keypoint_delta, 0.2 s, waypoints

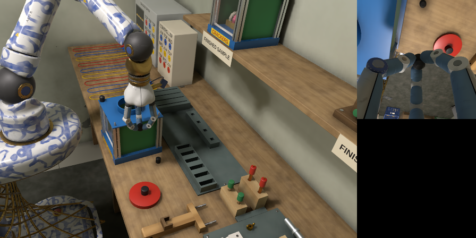R -79 557 726, 1 100 0, 22 -1 -98, 11, tips 0 -10 146, 13 7 146, -13 8 146. Base. Camera 737, 4 59 81, 100 -7 0

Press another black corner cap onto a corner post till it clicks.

R461476510500500490496500511t500514492i478490487m521490487 B500500500
